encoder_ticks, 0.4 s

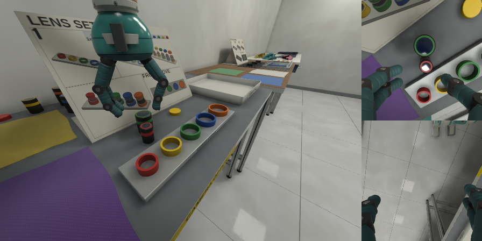R joints 82 83 -38 115 104 -108 -35, 412 -295 255, 1 0 -100, 0 100 0, 126, tips 0 -75 146, 12 74 147, -12 74 147. L joints 88 73 -70 128 -92 84 18, 380 197 100, 1 0 -100, 54 -84 0, 59, tips 0 39 145, 12 -38 147, -12 -38 147. Torso joints 447. Base. Head 20 32. Camera 189 31 210, 80 29 -53, 34 -94 0
2981,2988,1617,3356,3233,821,1653,126,0,-75,146,12,74,147,-12,74,147,3047,2876,1250,3510,1004,3004,2258,59,0,39,145,12,-38,147,-12,-38,147,447,0,0,2048,2275,2412

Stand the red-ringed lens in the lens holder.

2981,2989,1618,3357,3234,821,1654,126,0,-75,146,12,74,147,-12,74,147,3052,2850,1252,3487,1004,3013,2368,60,0,39,145,12,-38,147,-12,-38,147,447,0,0,2048,2274,2412
